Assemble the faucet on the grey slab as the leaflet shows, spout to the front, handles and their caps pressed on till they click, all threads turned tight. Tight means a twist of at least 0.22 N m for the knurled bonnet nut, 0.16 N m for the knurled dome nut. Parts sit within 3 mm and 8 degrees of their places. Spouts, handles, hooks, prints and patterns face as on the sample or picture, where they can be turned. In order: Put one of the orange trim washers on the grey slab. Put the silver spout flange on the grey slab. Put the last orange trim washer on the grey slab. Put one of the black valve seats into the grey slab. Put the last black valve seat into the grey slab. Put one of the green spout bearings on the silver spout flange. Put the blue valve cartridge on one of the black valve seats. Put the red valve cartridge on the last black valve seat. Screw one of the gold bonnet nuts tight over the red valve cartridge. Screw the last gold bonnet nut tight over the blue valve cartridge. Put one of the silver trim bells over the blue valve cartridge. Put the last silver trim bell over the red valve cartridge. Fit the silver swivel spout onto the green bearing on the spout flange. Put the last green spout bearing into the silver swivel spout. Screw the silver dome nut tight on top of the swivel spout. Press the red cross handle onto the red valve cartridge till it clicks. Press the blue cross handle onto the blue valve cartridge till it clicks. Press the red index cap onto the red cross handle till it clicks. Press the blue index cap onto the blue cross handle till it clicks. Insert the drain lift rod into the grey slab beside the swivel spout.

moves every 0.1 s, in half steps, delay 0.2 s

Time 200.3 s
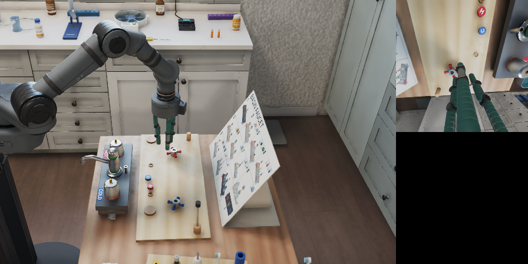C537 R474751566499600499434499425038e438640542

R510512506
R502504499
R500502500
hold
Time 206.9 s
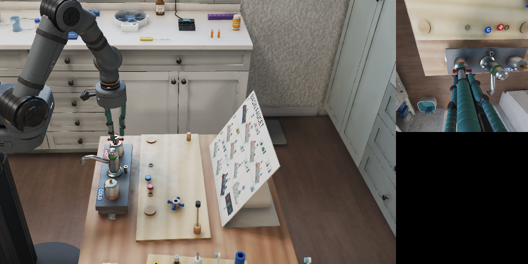C537 R428736560500600500572500431032e405616534

R533454468498508501500
R548484455498512501500
R562516443498514501500
R571534433500516500500
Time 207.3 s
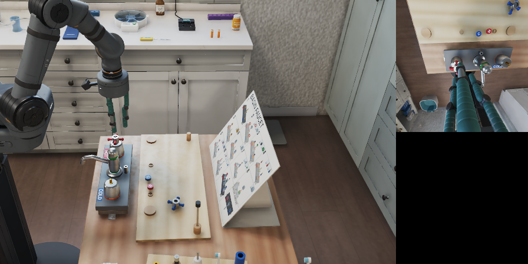C537 R433725555500600500570500428038e402610526

R572544428500516500500
R570544429499516498500
R571544431499516498500
R571544431499516498500e551542469
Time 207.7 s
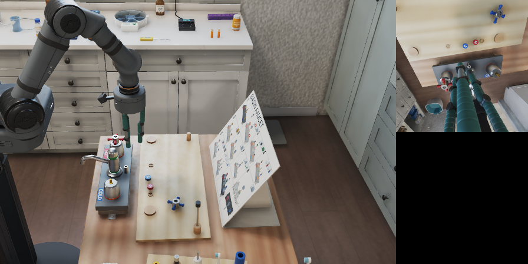C537 R447732541499600500561501421038e411615522

R573544430499516498500
R572544428498516497500
R572544428498514497500
R571544431501514497500
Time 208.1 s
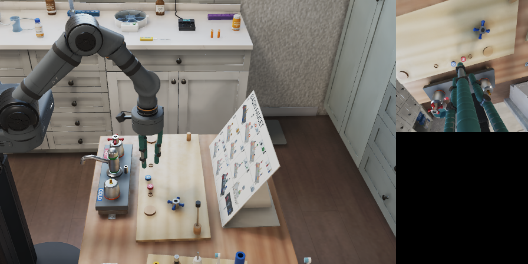C537 R463741526499600500551501414038e423623515

R572544432501516497500
R569542434499516498500
R555538447498512497500
R540534464498508497500
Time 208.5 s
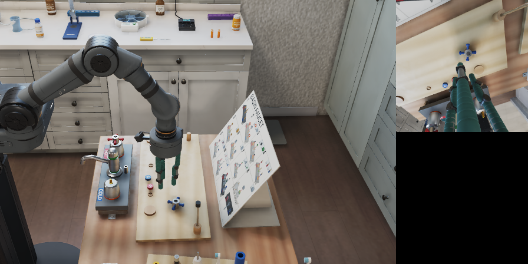C537 R478750512499600501541501409038e435634507

R522522481
R509512495
hold
R498502501
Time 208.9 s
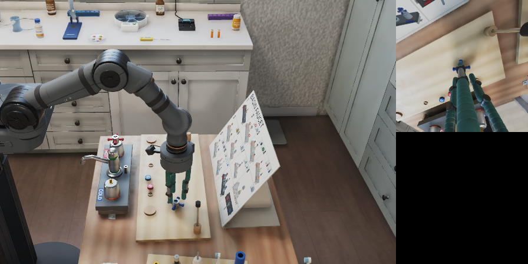C537 R485756505499600500537500407038e442643503

hold
hold
hold
R500510500500502500500
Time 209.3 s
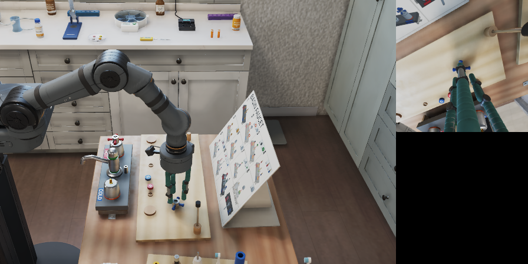C537 R485757505500600500537500407038e442643503

R499520498
R499524498
R500520500
R500512500
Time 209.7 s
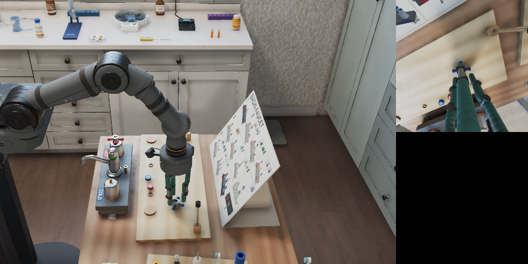C537 R485760505500600500536500407038e443644503

R500502500500498500474
R500500500500500500500
R500500500500504500500
R500500500500502500500
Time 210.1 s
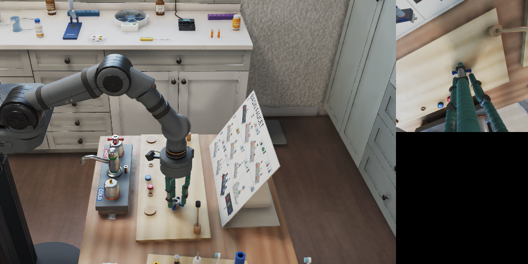C537 R485762505500600500537500407036e444646503

hold
hold
R494480501500498500500
R484460500
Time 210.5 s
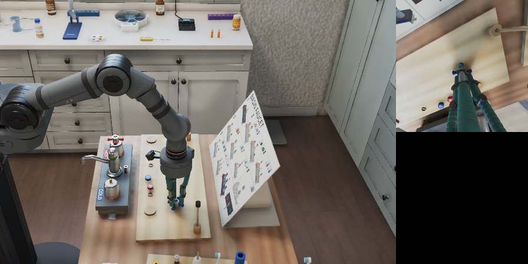C537 R485762505500600500535500406023e444646503

R460446502500492500500
R436444504500486500500
R421444505501484502500
R414448506501484502500e428442494
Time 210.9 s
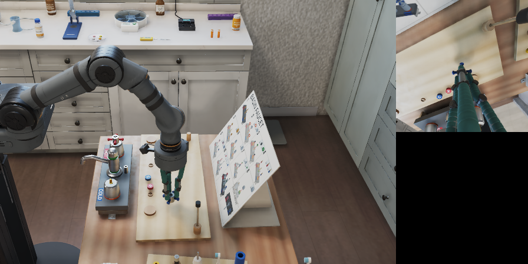C537 R479753505501600500540499408022e439639503

R413450507501484502500e424446494
R410450507499484503500
R410450507500484504500
R412452506500482504500
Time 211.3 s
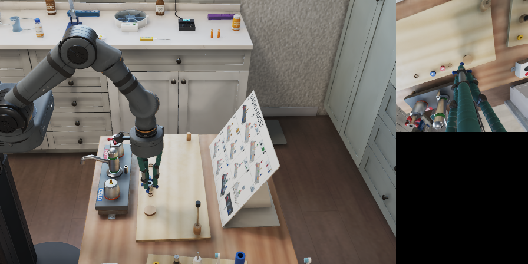C537 R461742506502600500550499413022e423626502

R414452506502482503500
R416456505501484502500
R429472505501486502500
R447492504499488503500
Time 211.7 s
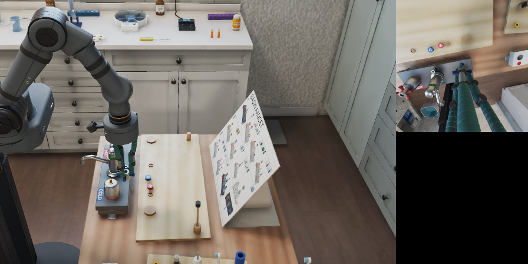C537 R442732507501600500561499421022e406614501

R470514503
R485528502
R494524501501500502500
hold
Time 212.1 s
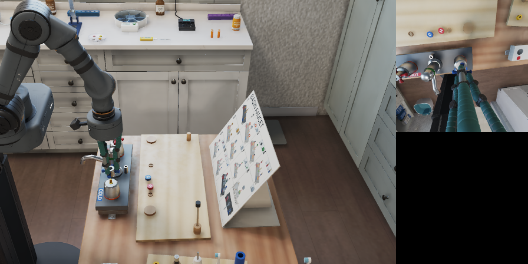C537 R432731508500600500566500425022e397610501

hold
hold
R500502500500486500500
R500506500500474500500
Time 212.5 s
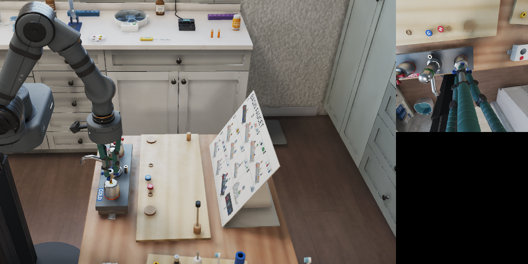C537 R432733508500600500566500425022e399611501

R499510498500478500500
R500514500500488500500
R500516500500494500500
R500516500
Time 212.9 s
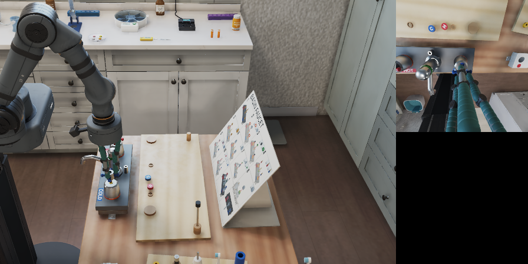C537 R432735508500600500576500435022e400612502

R500518500
R500520500
R500522500
R500526500
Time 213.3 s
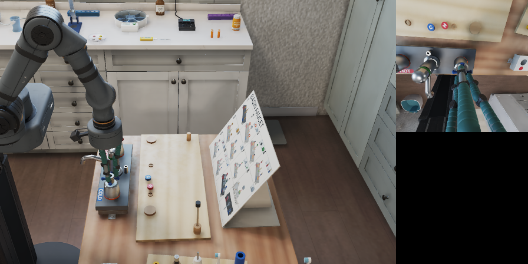C537 R432739508500600500577500436022e403614502

R500528500
hold
R504502500500500500500
hold
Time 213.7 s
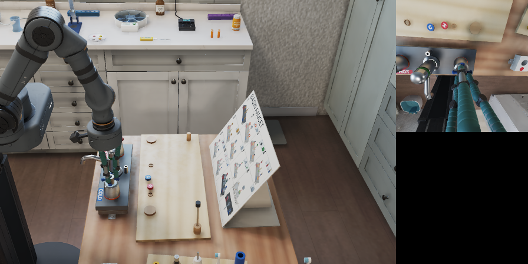C537 R432740508501600500577500436022e404614502

hold
hold
hold
R504500500
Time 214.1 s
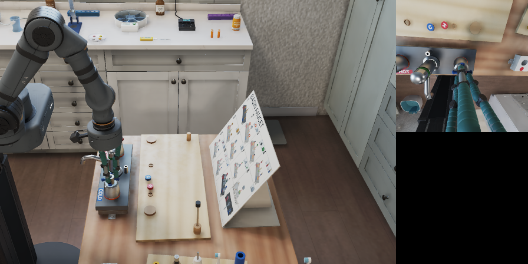C537 R432740508500600500577500436022e404614502

hold
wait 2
R504502500500500500510
hold
hold
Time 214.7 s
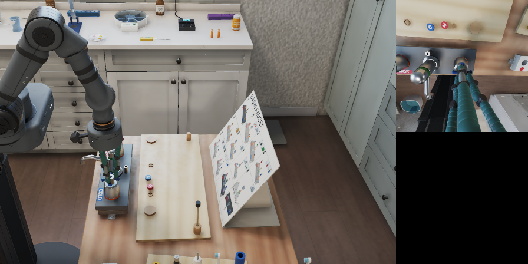C537 R432740508500600500577500436022e404614502

hold
hold
hold
R504484503
R511468508500498500504
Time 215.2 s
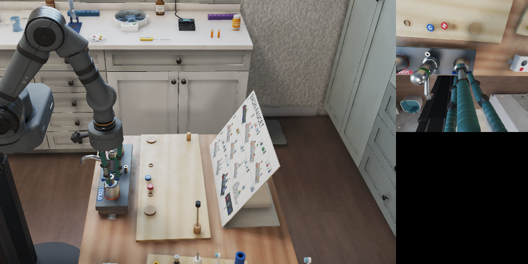C537 R432740508500600500577500436031e404614502

R528468517500486500500
R547480527500474500500
R566492537500464500500
R580502545500456500500
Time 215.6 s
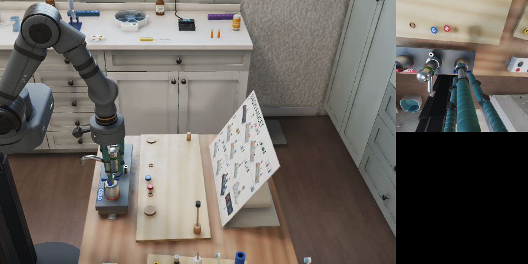C537 R435735509500600500580500439036e402612503

R584508547500454500500
R581514547500454500500
R567530538499462498500
R550550527499474498500
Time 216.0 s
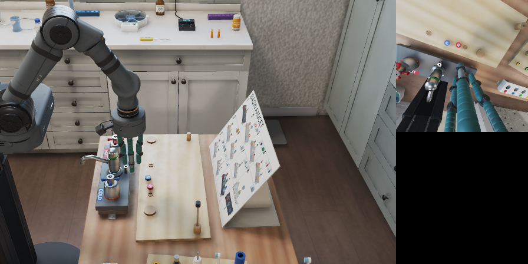C537 R451734518500600500594501466036e413616508

R529572516501486497500
R513586507
R503584501
R500570500
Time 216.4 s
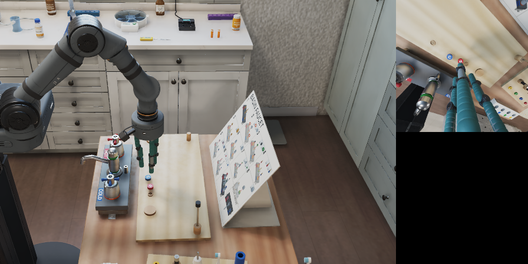C537 R462744525499600500599501487036e427625514

R499544498
R499520498
hold
hold
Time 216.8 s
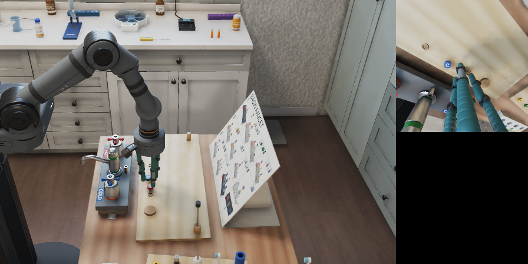C537 R462759525500600500599500487036e434635516

R500500500
hold
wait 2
R500500500500516500500e494506497
R500502500500532500500
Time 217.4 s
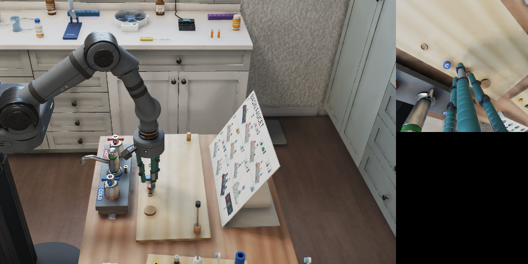C537 R462760525500600500599500486036e434635516

R497504499500540500500
R500504500500540500500
R501502502500538500500
R500502500500538500500
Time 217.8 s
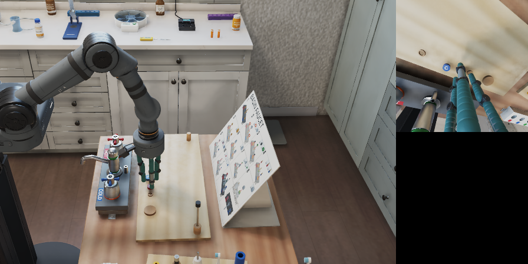C537 R462760525500600500595500468036e433636516

R497502499500540500500
R499502498500540500500
R500502500500538500500
R500504500500538500500
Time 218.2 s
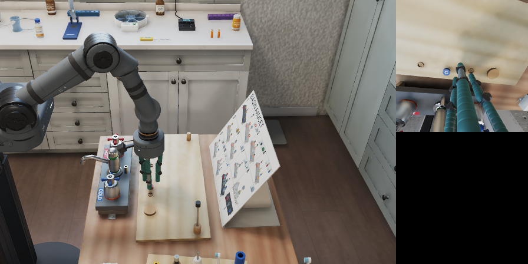C537 R462761525500600500581500442036e433636516

R500504500500538500500
R500502500500538500500
R500502500500538500500
R500502500500538500500
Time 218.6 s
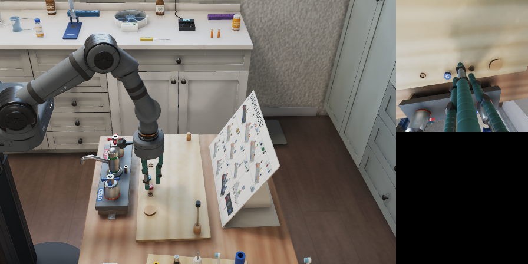C537 R462761525500600500561500421036e434637516

R500502500500540500500
R500502500500540500500
R500502500500538500500
R500502500500538500500
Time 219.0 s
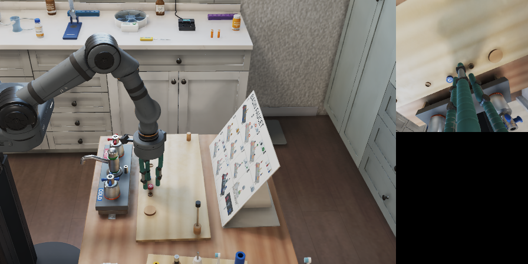C537 R462762525500600500536500407036e434637516

R500504500500538500500
R500504500500538500500
R500502500500538500500
R500504500500536500500
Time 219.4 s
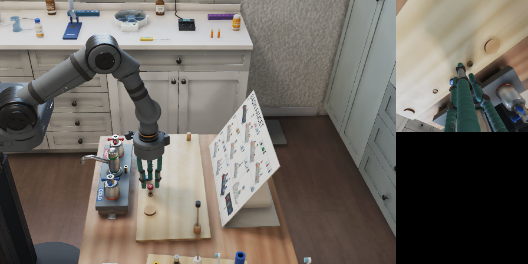C537 R462762525500600500507500400036e435637517

R498512501500522500500e497512499
R500520500
R499516498
R500506500500498500474
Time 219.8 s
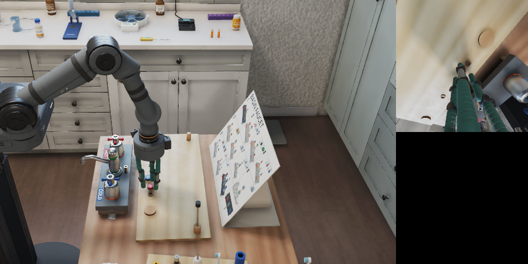C537 R462764525500600500483500401036e435639517

R500500500500500500500
R500498500500502500500
hold
R500500500
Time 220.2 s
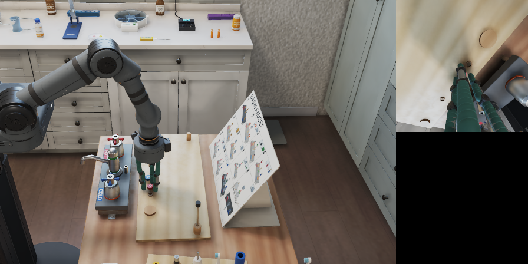C537 R462766525500600500483500401029e435640517

hold
hold
R500478500
R498452501
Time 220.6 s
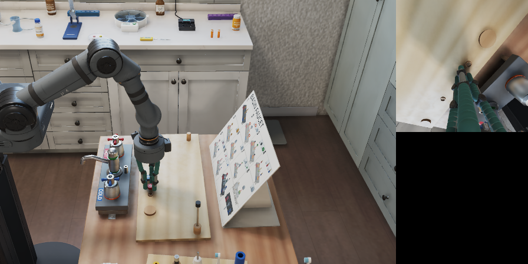C537 R462766525500600500483500402020e435640517

R496426505
R490414510500496500500
R485424518500482500500
R479444523498466501500
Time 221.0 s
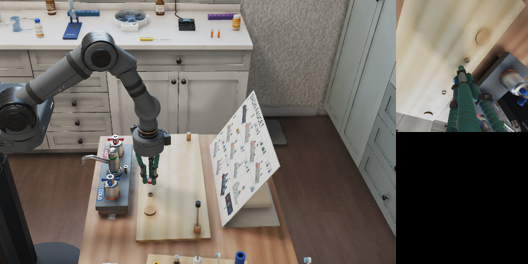C537 R462756525500600500483500401020e431633516

R473462529499448503500
R470470533499434503500
R466476537501426502500
R461478540501426502500
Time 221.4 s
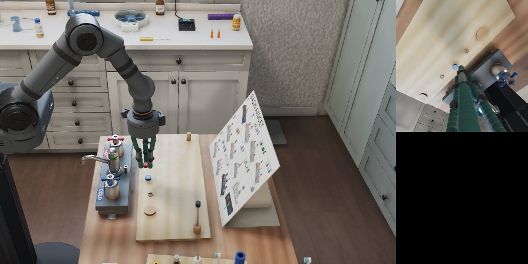C537 R457743530501600500506500400020e423623517

R460482543500426500500
R460482543500426500500
R460482543501426502500
R460482543499428503500
